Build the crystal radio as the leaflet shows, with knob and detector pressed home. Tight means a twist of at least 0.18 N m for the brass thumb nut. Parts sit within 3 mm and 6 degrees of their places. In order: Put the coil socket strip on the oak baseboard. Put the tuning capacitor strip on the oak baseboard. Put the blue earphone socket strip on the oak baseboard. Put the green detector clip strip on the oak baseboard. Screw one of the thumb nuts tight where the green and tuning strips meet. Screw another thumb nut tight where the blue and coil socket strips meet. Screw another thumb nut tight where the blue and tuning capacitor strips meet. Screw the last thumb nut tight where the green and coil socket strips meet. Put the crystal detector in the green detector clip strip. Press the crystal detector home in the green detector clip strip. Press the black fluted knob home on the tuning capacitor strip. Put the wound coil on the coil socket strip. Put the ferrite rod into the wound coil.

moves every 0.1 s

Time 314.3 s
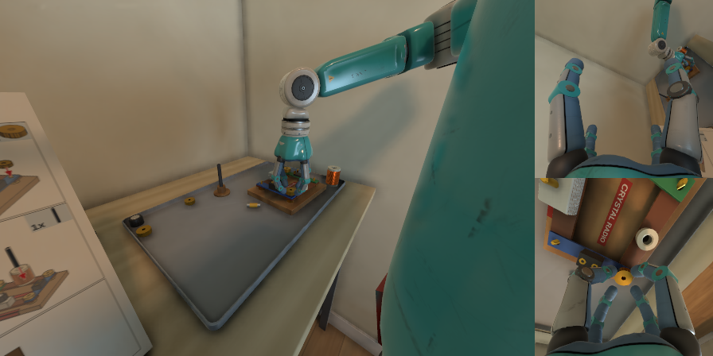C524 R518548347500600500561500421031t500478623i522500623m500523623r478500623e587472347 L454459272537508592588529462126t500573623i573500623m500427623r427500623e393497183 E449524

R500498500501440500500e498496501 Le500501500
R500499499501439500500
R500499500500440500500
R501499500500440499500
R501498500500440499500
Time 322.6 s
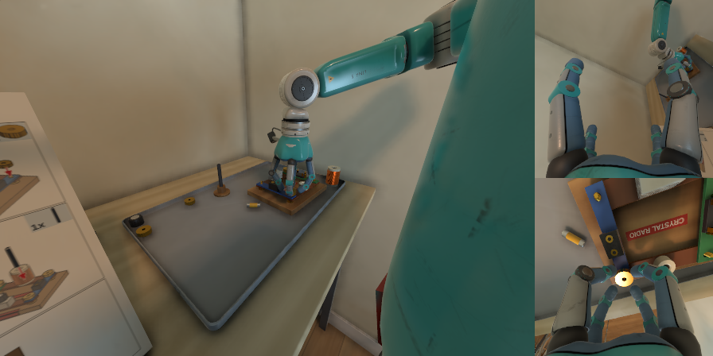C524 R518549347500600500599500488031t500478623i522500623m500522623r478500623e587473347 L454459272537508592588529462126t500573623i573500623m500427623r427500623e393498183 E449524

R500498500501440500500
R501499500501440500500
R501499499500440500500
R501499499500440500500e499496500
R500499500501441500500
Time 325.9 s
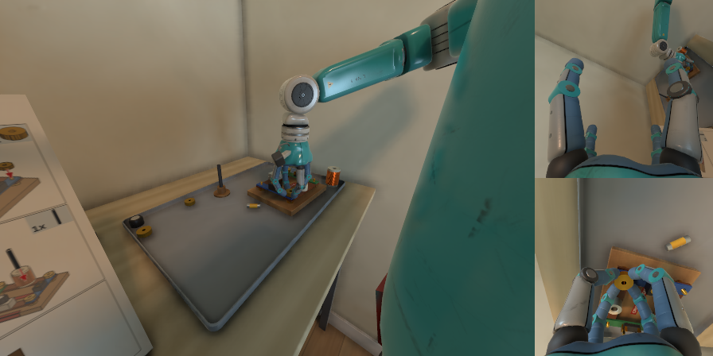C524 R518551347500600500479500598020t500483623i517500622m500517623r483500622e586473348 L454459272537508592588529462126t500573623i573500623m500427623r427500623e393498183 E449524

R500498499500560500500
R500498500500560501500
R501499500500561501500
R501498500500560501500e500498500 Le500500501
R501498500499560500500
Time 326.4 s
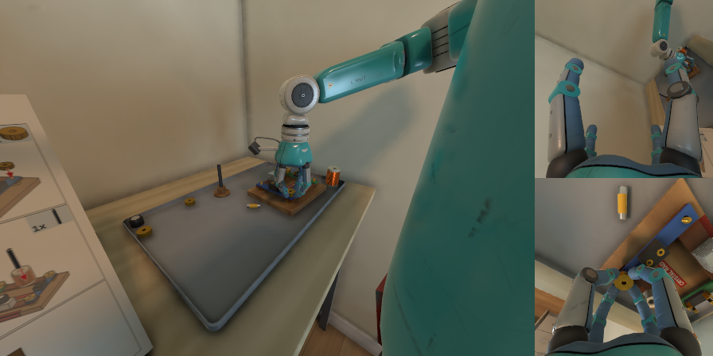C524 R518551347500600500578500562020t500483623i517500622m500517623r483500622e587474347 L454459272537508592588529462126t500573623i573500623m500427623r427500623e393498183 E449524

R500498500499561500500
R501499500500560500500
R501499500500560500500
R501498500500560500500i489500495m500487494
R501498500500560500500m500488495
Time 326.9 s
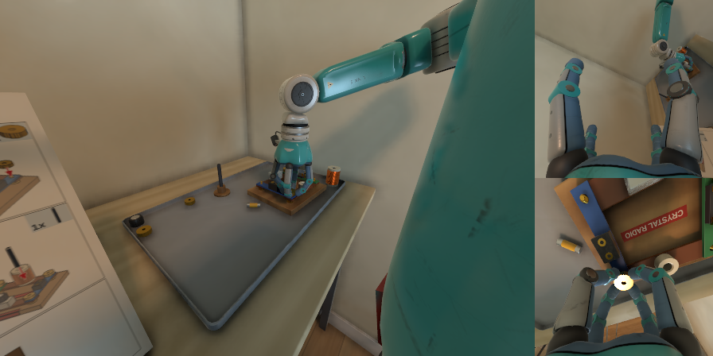C524 R518551347500600500590500456020t500483623i517500622m500517623r483500622e587474347 L454459272537508592588529462126t500573623i573500623m500427623r427500623e393498183 E449524

R500499500500560500500t500510496i488500495m500487494r512500494
R500499500500560501500t500511495i486500493m500485492r514500493
R501498500500560501500t500508496i489499495m500488494r511499495e499498500
R501498500500560500500
R500499500499560500500t500509496m500487494
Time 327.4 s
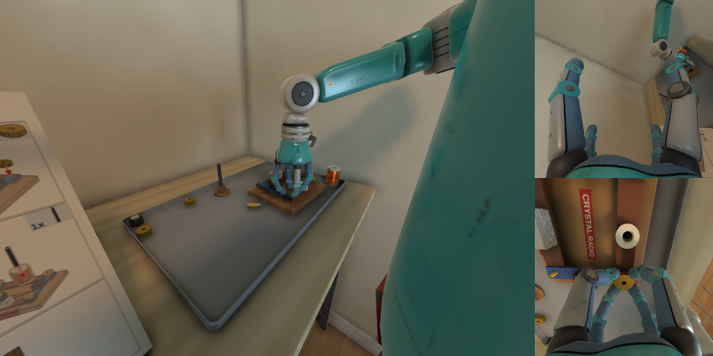C524 R518551347500600500500500400020t500483623i517500622m500517623r483500622e587475347 L454459272537508592588529462126t500573623i573500623m500427623r427500623e393497183 E449524

R500499500499560501500t500508496m500488494
R500498499500560501500
R500499499500560500500
R500499499499558500500
R500498500499538500500
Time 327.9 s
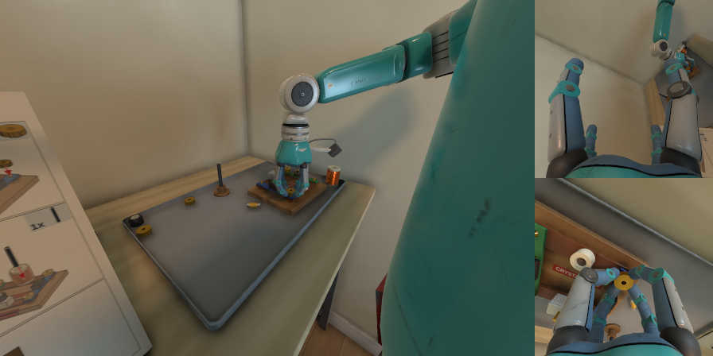C524 R518551347500600500411500454020t500483623i517500622m500517623r483500622e588477347 L454459272537508592588529462126t500573623i573500623m500427623r427500623e393497183 E449524

R500498499500515500500
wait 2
Rt500507497i491500496m500491496r509500496
Rt500503499i497500499m500496499r503500499
Rt500499500i501500500m500501500r499500500
Rt500498500i502500500m500502500r498500500
R501499500t500497500i503500500m500503500r497500500
hold
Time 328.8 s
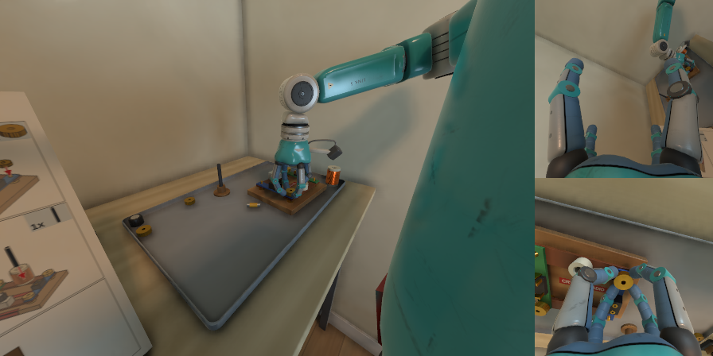C524 R518551347500600500406500466026t500479623i520500623m500519623r480500623e588477347 L454459272537508592588529462126t500573623i573500623m500427623r427500623e393497183 E449524

Rm500502500
Rt500498500m500502500r498500500
Ri501500500m500502500
R500495499i501500500m500502500
R500491499500498500500r499500500
R500492500500478500500i501500500
R501496500500456500500
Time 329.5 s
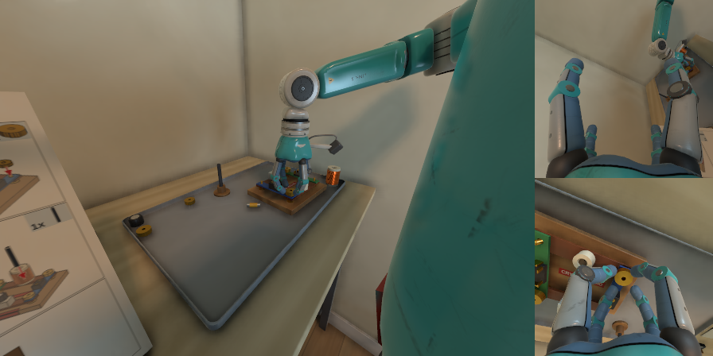C524 R518549347500600500416500446031t500478623i522500623m500522623r478500623e588475347 L454459272537508592588529462126t500573623i573500623m500427623r427500623e393497183 E449524

R501499500500444500500
R500499499500442500500
R500499499500441500500
R500499500501441500500e499496501
R501499500501442500500
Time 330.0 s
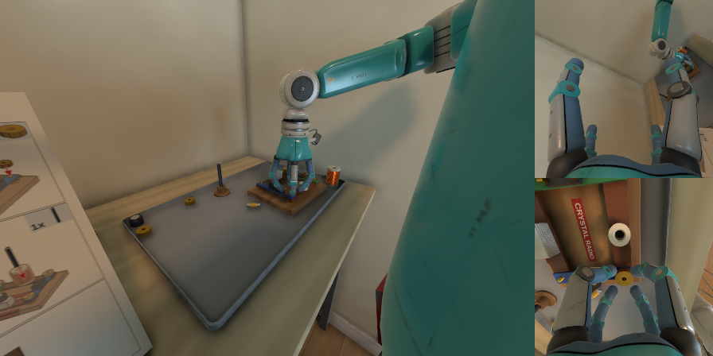C524 R518549347500600500507500400031t500478623i522500623m500522623r478500623e588474347 L454459272537508592588529462126t500573623i573500623m500427623r427500623e393498183 E449524

R501498499501441500500
R501499499500441500500
R501499500500442500500
R500499500501442500500
R500498500501441500500
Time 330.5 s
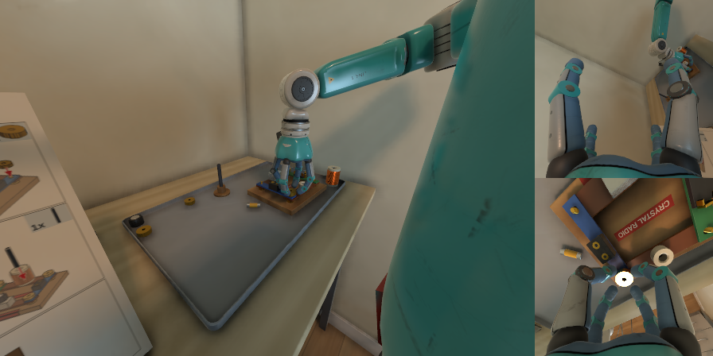C524 R518549347500600500592500460031t500478623i522500623m500522623r478500623e588474347 L454459272537508592588529462126t500573623i573500623m500427623r427500623e393498183 E449524

R500498500500442500500
R501499500500442500500
R501499499501442500500
R501498499501442500500
R500498500500441500500e498495501 Le500501500
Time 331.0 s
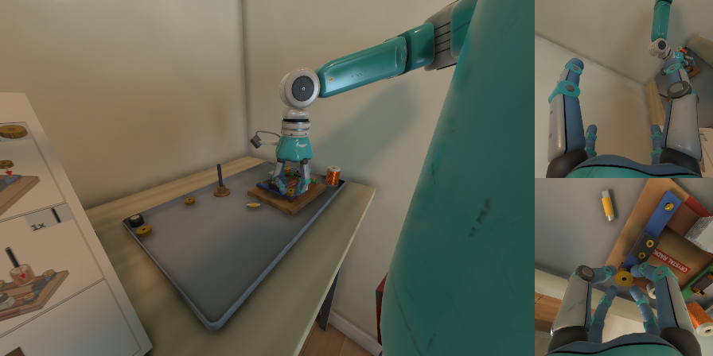C524 R518549347500600500578500562031t500478623i522500623m500522623r478500623e587473347 L454459272537508592588529462126t500573623i573500623m500427623r427500623e393498183 E449524

R500499500500441500500
R500499500500441500500
R501499499500441500500
R501499499501441500500
R500499499501442500500
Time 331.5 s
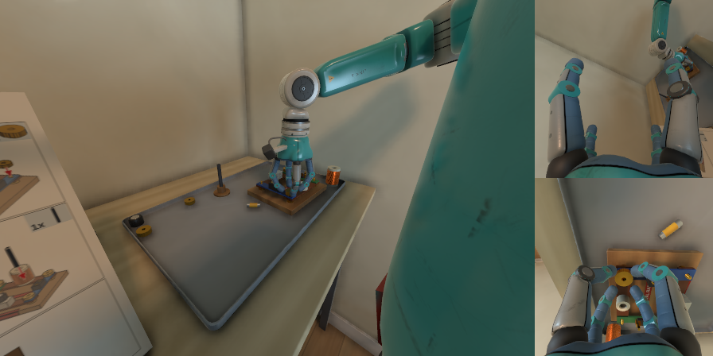C524 R518549347500600500481500598031t500478623i522500623m500522623r478500623e587472347 L454459272537508592588529462126t500573623i573500623m500427623r427500623e393498183 E449524

R500499500500441500500
R501499500500441500500
R501499500501442500500
R500499499501445500500
R500502499500464500500
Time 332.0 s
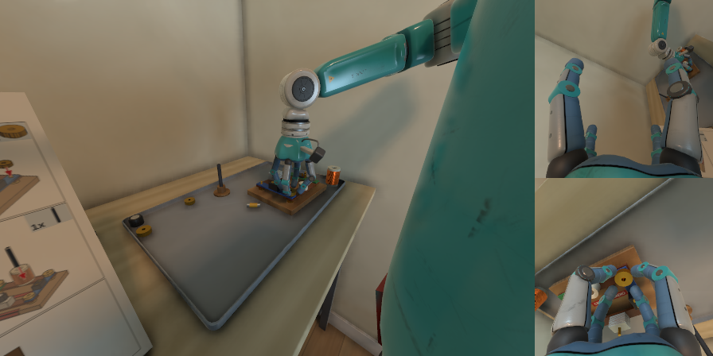C524 R518549347500600500406500534031t500478623i522500623m500522623r478500623e587471347 L454459272537508592588529462126t500573623i573500623m500427623r427500623e393498183 E449524

R500505500500485500500
R501505500
hold
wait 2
Rt500505500i496500500m500495500r504500500
hold
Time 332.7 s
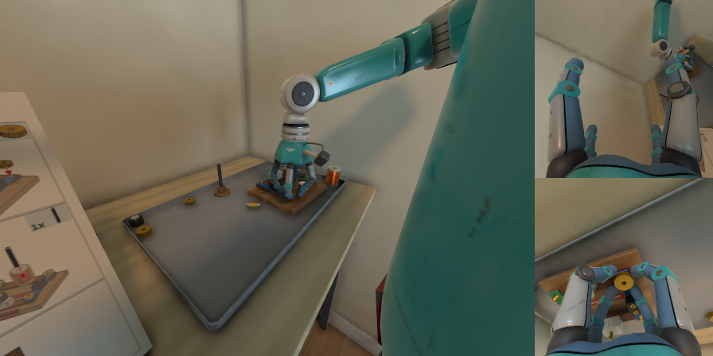C524 R518551347500600500404500529030t500478623i522500623m500522623r478500623e587472347 L454459272537508592588529462126t500573623i573500623m500427623r427500623e393498183 E449524

Rt500505500r504500500
Rt500504500i496500500m500495500r504500500
Rt500501500i496500501m500499500r504500500
Rt500504498i496500499m500495498r505500498
Rt500511494i487500493m500485492r514500493
R500499500t500517491i479500487m500477487r522500487
